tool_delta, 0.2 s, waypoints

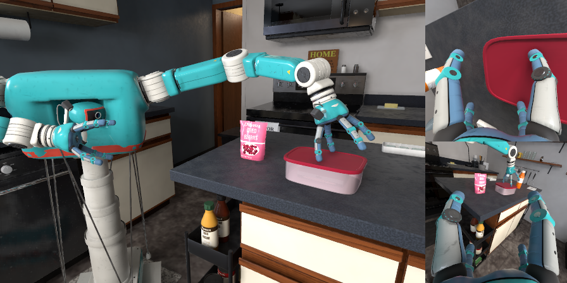R -301 181 674, 98 15 12, 2 54 -84, 126, tips 0 -73 123, 73 0 123, 0 73 123, -73 0 123. L 340 197 626, 36 88 -31, -93 33 -13, 126, tips 0 73 123, 73 0 123, 0 -73 123, -70 0 124. Camera 299, -1 27 96, 100 2 0

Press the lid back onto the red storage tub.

R500501502500500500500t500501500i500500500m500500500r500500500 L498493507501502499500t500500500i500500500m500500500r500500501
